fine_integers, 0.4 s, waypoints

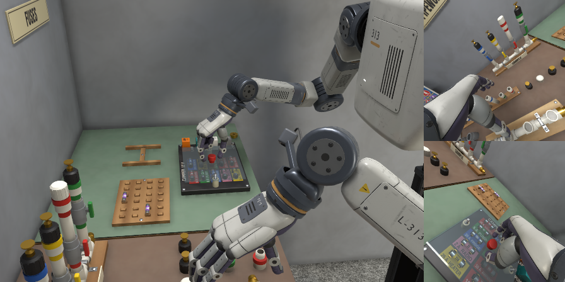R 442 -292 64, -1 4 -100, 97 25 0, 22, tips 15 21 124, 15 72 125, 6 45 70, -10 40 61, -22 40 56. L 471 298 203, 0 1 -100, -100 0 0, 96, tips 15 12 123, 21 -106 124, 4 -106 125, -13 -107 122, -28 -104 102. Base. Camera 557 707 629, -10 -88 -46, -99 11 0
44193,-29165,6444,-18977,-24607,-455,2242,1531,2107,12386,1522,7233,12541,629,4464,6959,-1014,4033,6146,-2210,4031,5556,47123,29787,20350,-22178,22173,83,9600,1504,1198,12309,2111,-10566,12424,402,-10619,12530,-1255,-10691,12154,-2814,-10436,10223,0,0,0

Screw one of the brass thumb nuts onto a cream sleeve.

44175,-29152,8187,-18980,-24610,-459,2280,1561,2117,12388,1522,7231,12539,631,4458,7299,-1011,4029,6534,-2133,3910,5879,47125,29785,20348,-22178,22173,83,9600,1502,1197,12309,2111,-10565,12424,402,-10618,12530,-1256,-10692,12154,-2815,-10436,10223,-1,-10,-4
